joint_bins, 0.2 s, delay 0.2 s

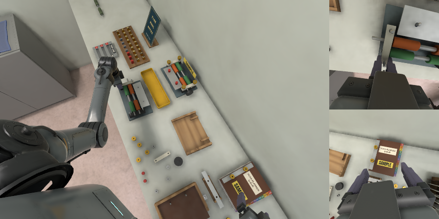R joints -34 -6 23 135 -43 -61 25, 330 -300 202, 57 0 -82, 0 -100 0, 94. L joints 10 9 43 74 -6 -87 -64, 383 564 56, 0 0 -100, -44 -90 0, 17. Torso joints 595. Base. Head 42 69. Camera 202 37 902, 27 24 -93, 66 -75 0

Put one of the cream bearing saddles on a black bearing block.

128 128 128 128 128 128 128 255 128 128 128 128 128 128 128 87 128 128 128 128 128 128
